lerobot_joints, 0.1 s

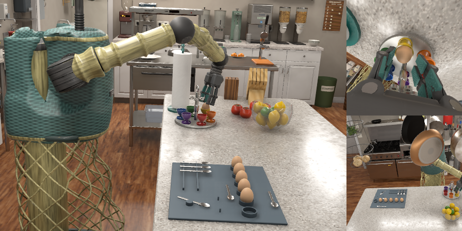R joints 115 -18 59 71 -42 -81 29, 626 342 110, -22 -19 -96, 66 -75 0, 50. Torso joints 686. Base. Camera 750 -1898 665, -13 95 -28, 99 15 4
{"j1.pos": 115.2, "j2.pos": -17.6, "j3.pos": 59.4, "j4.pos": 70.6, "j5.pos": -42.1, "j6.pos": -80.8, "j7.pos": 28.9, "grip.pos": 45, "t1.pos": 686.0, "forward.pos": 0.0, "left.pos": 0.0, "turn_left.pos": 0.0}

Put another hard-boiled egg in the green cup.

{"j1.pos": 117.1, "j2.pos": -14.3, "j3.pos": 60.2, "j4.pos": 71.6, "j5.pos": -41.6, "j6.pos": -82.5, "j7.pos": 29.5, "grip.pos": 45, "t1.pos": 686.7, "forward.pos": -0.1, "left.pos": 0.0, "turn_left.pos": 0.0}
